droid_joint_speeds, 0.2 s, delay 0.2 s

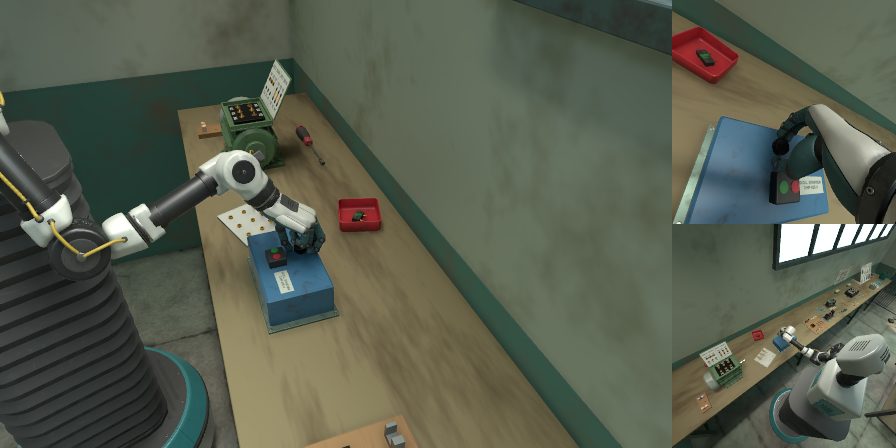R joints 10 18 96 -5 -77 39, 479 -397 95, 0 0 -100, 79 -62 0, 31, tips 14 24 124, 24 70 126, 6 70 125, -10 40 62, -22 40 55. Torso joints 446. Base. Camera 79 -1080 747, 47 65 -60, 80 -59 -1

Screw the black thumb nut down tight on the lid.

[0.08, 0.57, -0.19, 1.77, 0.18, -1.95, 0.68, 0.000, 0.000, 0.000, 0.000, 0.000, 0.000, 0.000, 0.000, 0.000, 0.000, 0.000, 0.006, 0.000, 0.000, 0.000, 0.000, 0.000, 0.000, 0.00]
